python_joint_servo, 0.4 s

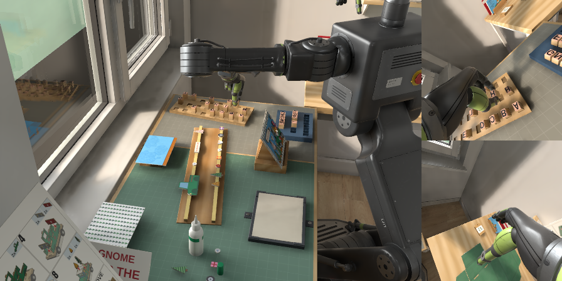R joints 105 54 -71 117 -101 97 -119, 448 -203 364, 0 0 -100, 100 0 0, 96, tips 15 -12 123, 21 106 124, 4 106 125, -13 107 122, -28 104 102. L joints 93 70 -117 114 78 -30 3, 437 251 65, 1 0 -100, -72 69 -1, 5, tips 15 -32 124, 16 -60 126, 6 -44 69, -10 -40 61, -21 -40 55. Torso joints 340. Base. Camera -885 923 853, 77 -33 -55, -39 -92 1
right.servo_j([1.841, 0.937, -1.239, 2.047, -1.755, 1.691, -2.079])
right.gripper.move(0.096)
right.move_thumb(0.015, -0.012, 0.123)
right.move_index(0.021, 0.106, 0.124)
right.move_middle(0.004, 0.106, 0.125)
right.move_ring(-0.013, 0.107, 0.122)
right.move_little(-0.028, 0.104, 0.102)
left.servo_j([1.617, 1.222, -2.036, 1.984, 1.367, -0.528, 0.054])
left.gripper.move(0.005)
left.move_thumb(0.015, -0.032, 0.124)
left.move_index(0.016, -0.060, 0.126)
left.move_middle(0.006, -0.044, 0.069)
left.move_ring(-0.010, -0.040, 0.061)
left.move_little(-0.021, -0.040, 0.055)
torso.move(0.340)
base.move(0.000, 0.000, 0.000)

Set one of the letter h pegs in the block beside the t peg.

right.servo_j([1.840, 0.936, -1.240, 2.045, -1.755, 1.690, -2.080])
left.servo_j([1.667, 1.252, -1.978, 2.100, 1.684, -0.674, -0.422])
left.gripper.move(0.000)
left.move_thumb(0.016, -0.044, 0.121)
left.move_index(0.018, -0.049, 0.122)
left.move_middle(0.006, -0.044, 0.065)
left.move_ring(-0.010, -0.041, 0.057)
left.move_little(-0.021, -0.040, 0.053)
